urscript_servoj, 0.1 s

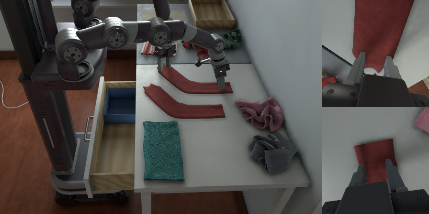R joints -15 79 5 32 -5 49 18, 676 -42 163, 26 0 -97, 0 -100 0, 42. L joints -13 53 -7 119 0 16 -45, 420 108 160, -1 0 -100, -84 -54 1, 41. Torso joints 675. Base. Camera 320 -1126 1015, 5 74 -67, 100 -5 2
servoj([-0.2564, 1.3776, 0.0834, 0.5662, -0.0830, 0.8626, 0.3057]) # right
rq_move(142) # right
servoj([-0.2220, 0.9194, -0.1164, 2.0734, 0.0054, 0.2720, -0.7849]) # left
rq_move(145) # left
set_torso([0.675])
set_base([0.000, 0.000, 0.0000])

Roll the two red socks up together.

servoj([-0.2564, 1.3884, 0.0778, 0.5578, -0.0829, 0.8656, 0.3054]) # right
servoj([-0.2221, 0.9226, -0.1150, 2.0719, 0.0058, 0.2689, -0.7850]) # left
